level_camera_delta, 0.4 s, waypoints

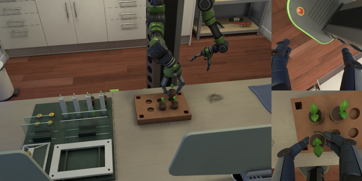R 164 801 971, 3 97 -26, -99 0 -11, 30, tips 0 -24 145, 12 23 146, -12 23 146. L 474 1078 1641, -31 94 14, -86 -34 38, 126, tips 0 75 145, 12 -74 147, -12 -74 147. Base. Camera 1640, -2 63 78, 100 3 0

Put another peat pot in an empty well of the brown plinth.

R500512500500500501485t500507498i500495499m500494499 L500500500 B500500500
